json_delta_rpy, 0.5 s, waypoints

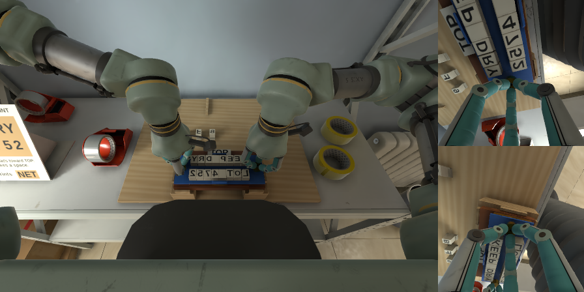R 334 -106 1005, 0 1 -100, -96 28 0, 10, tips 0 -15 148, 11 5 146, -11 5 146. L 334 104 1005, 0 0 -100, -97 -25 0, 7, tips 0 13 146, 9 -6 146, -10 -5 146. Base. Head 0 54. Camera 96 0 1416, 59 0 -81, 0 -100 0

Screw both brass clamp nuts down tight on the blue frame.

{"right": {"position": {"x": -0.7, "y": -0.3, "z": -6.5}, "rotation": {"roll": -0.4, "pitch": 0.3, "yaw": -75.2}, "grip": 0.09, "thumb": {"thumb_x": 0.0, "thumb_y": 2.2, "thumb_z": -1.1}, "index": {"index_x": 0.7, "index_y": 4.5, "index_z": 1.6}, "middle": {"middle_x": -2.2, "middle_y": 2.3, "middle_z": 1.6}}, "left": {"position": {"x": 0.1, "y": 0.0, "z": -6.1}, "rotation": {"roll": -0.3, "pitch": 0.1, "yaw": -75.3}, "grip": 0.13, "thumb": {"thumb_x": 0.0, "thumb_y": -0.9, "thumb_z": 0.7}, "index": {"index_x": 10.2, "index_y": 0.0, "index_z": 3.0}, "middle": {"middle_x": -4.0, "middle_y": -6.9, "middle_z": 3.0}}, "base": {"forward": 0.0, "left": 0.1, "turn_left": 0.0}}
